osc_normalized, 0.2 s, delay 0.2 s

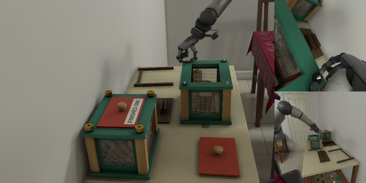R 555 -210 156, -1 0 -100, 100 8 -1, 13, tips 14 21 90, 15 56 91, 6 36 56, -9 35 49. Base. Camera 826 1042 661, -3 -90 -44, -99 8 -9

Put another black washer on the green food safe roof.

[0.002, -0.015, 0.065, -0.007, -0.009, 0.014, 0.54, 0.001, -0.013, -0.004, -0.006, 0.023, -0.002, 0.000, 0.000, 0.019, 0.000, -0.006, 0.019, 0.000, 0.000, 0.000]
